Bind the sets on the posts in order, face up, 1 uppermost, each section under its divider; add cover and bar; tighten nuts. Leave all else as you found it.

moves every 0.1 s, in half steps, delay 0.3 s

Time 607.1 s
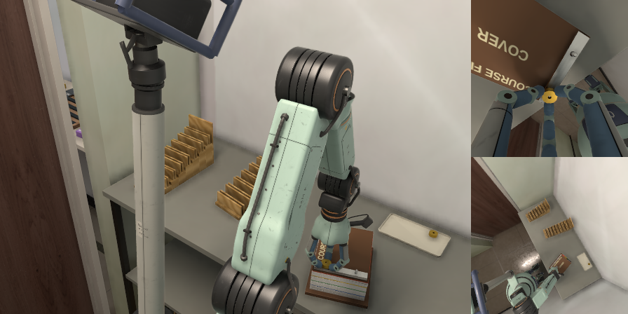C532 R556711466500600500466500406022t500481646i516509645m483509647e530575427

hold
hold
hold
R500500500500450500500
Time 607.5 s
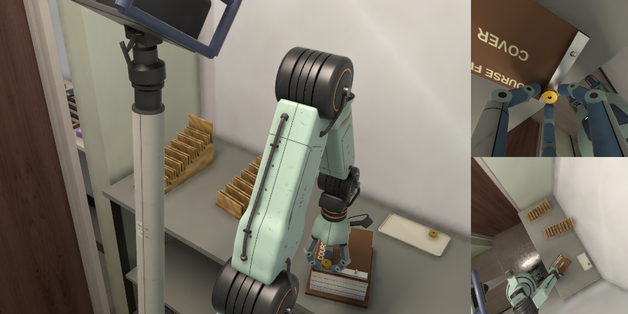C532 R556711466500600500465500406034t500475646i521512646m478512646e531575427

R500500500500400500500
R500498500500384500500t500499500
R500498500500382500500
R500500500500382500500
R500500500500382500500
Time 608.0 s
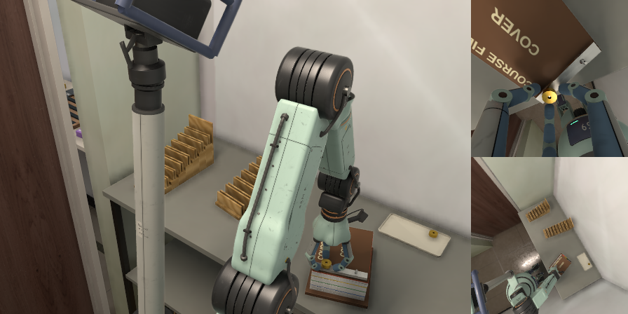C532 R556711466500600500513500401036t500475646i522513646m477513646e530575427

R500500500500382500500
R500500500500382500500
R500500500500382500500
R500500500500382500500
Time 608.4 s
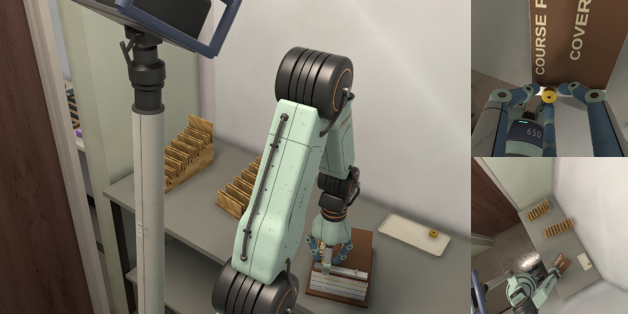C532 R556711466500600500579500439036t500474646i522513646m477513646e530575427

R500500500500380500500
R500500500500382500500
R500500500500382500500
R500500500500382500500
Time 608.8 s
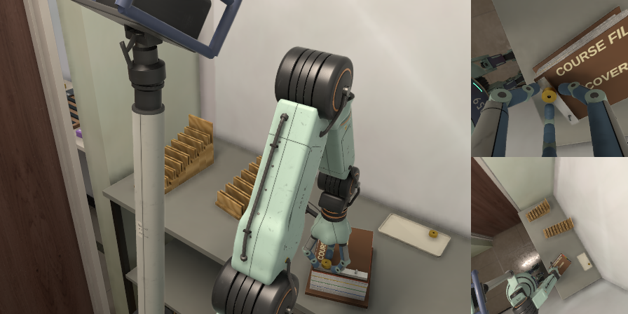C532 R556711466500600500597500524036t500474646i522513646m477513646e530575427

R500500500500382500500
R500500500501382498500
R500500500501382498500
R500500500498382499500
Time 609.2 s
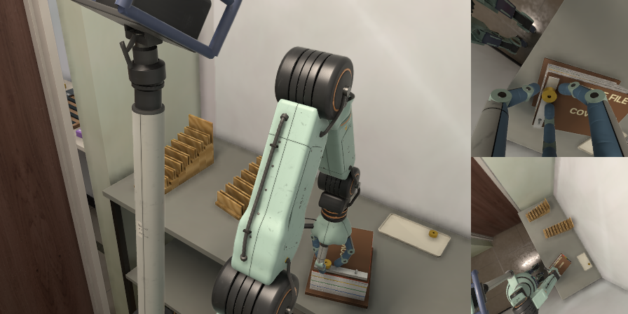C532 R556711466499600500531500595036t500474646i522513646m477513646e530575427

R500500500498382499500
R500500500500380500500
R500500500500382500500
R500500500501382498500
